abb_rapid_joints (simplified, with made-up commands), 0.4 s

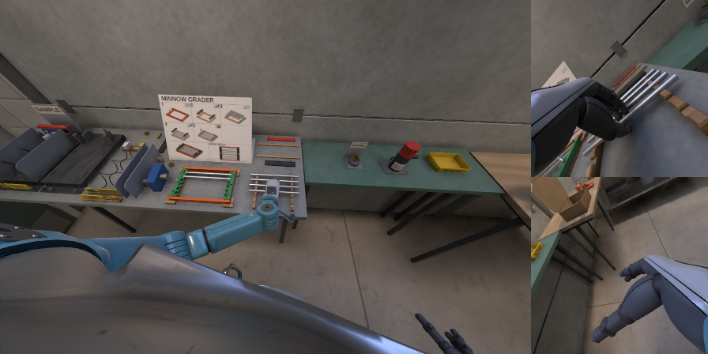R joints -30 73 -52 123 -45 -73 -136, 212 -399 922, 84 22 -49, 0 -91 -42, 96, tips 15 -12 123, 21 106 124, 4 106 125. L joints 17 10 -49 78 -46 -58 84, 506 124 872, 42 12 -90, -87 -22 -44, 14, tips 15 -32 124, 24 -61 125, 6 -61 126. Torso joints 461. Base. Head 18 52. Camera 98 24 1511, 58 19 -79, 32 -95 0
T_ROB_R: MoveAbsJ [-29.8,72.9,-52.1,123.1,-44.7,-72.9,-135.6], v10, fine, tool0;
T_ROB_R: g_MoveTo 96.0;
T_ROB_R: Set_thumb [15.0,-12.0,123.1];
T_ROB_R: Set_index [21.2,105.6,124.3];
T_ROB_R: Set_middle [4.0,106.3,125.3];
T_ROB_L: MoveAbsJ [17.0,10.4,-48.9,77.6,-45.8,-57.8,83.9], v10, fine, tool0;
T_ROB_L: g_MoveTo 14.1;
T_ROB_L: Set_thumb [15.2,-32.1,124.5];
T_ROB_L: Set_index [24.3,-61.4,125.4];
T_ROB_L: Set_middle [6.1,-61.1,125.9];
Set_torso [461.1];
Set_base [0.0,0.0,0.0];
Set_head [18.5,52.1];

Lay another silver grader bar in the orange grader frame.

T_ROB_L: g_MoveTo 5.8;
T_ROB_L: Set_thumb [14.8,-35.3,124.2];
T_ROB_L: Set_index [23.8,-55.6,125.0];
T_ROB_L: Set_middle [6.1,-57.5,124.9];
Set_base [0.2,0.2,0.0];
Set_head [18.4,52.1];
